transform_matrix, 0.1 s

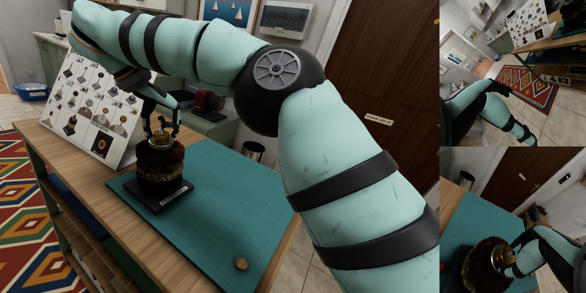R 626 -178 1037, 0 0 -100, -23 -97 0, 24, tips 12 14 105, 13 64 105, 6 36 62. L 343 319 1099, 0 0 -100, -100 0 0, 81, tips 13 10 103, 18 -89 104, 3 -90 105. Base. Head -33 14. Camera 242 -50 1240, 70 -53 -48, -52 -84 17
right matrix: 0.974 -0.225 0.003 0.626 -0.225 -0.974 0.000 -0.178 0.003 -0.001 -1.000 1.037; gripper: 0.024; thumb: 0.012 0.014 0.105; index: 0.013 0.064 0.105; middle: 0.006 0.036 0.062
left matrix: 0.000 -1.000 0.002 0.343 -1.000 0.000 -0.001 0.319 0.001 -0.002 -1.000 1.099; gripper: 0.081; thumb: 0.013 0.010 0.103; index: 0.018 -0.089 0.104; middle: 0.003 -0.090 0.105
base: 0.000 0.000 0.000
head: -0.579 0.239

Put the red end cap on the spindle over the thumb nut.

right matrix: 0.974 -0.226 0.003 0.626 -0.226 -0.974 0.000 -0.178 0.003 -0.001 -1.000 1.040
left matrix: 0.000 -1.000 0.002 0.343 -1.000 0.000 -0.001 0.319 0.001 -0.002 -1.000 1.100
